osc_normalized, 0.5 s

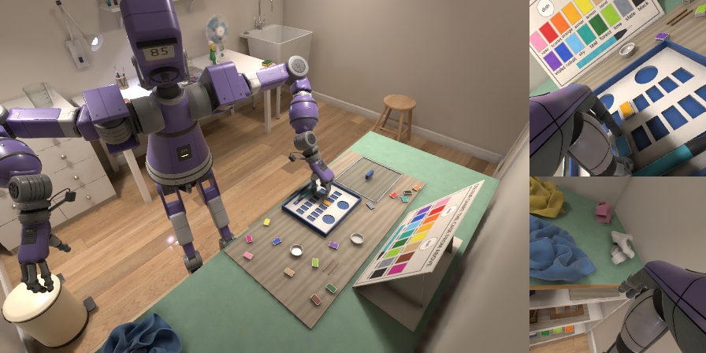R 312 -451 187, 0 0 -100, 91 -43 0, 96, tips 15 -12 123, 21 106 124, 4 106 125, -13 107 122. L 340 440 32, 0 0 -100, -96 -27 0, 20, tips 15 -22 124, 15 -71 126, 6 -43 70, -10 -41 62. Base. Camera 967 -173 854, -66 37 -65, 51 86 -3

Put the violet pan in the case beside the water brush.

[0.000, 0.000, 0.000, 0.000, 0.000, 0.000, -1.00, 0.000, 0.000, 0.000, 0.000, 0.000, 0.000, 0.000, 0.000, 0.000, 0.000, 0.000, 0.000, 0.075, -0.042, 0.147, 0.000, -0.001, 0.029, 0.59, 0.000, 0.000, 0.000, 0.000, 0.000, 0.000, 0.000, 0.001, 0.015, 0.000, 0.004, 0.007, 0.000, 0.000, 0.000]
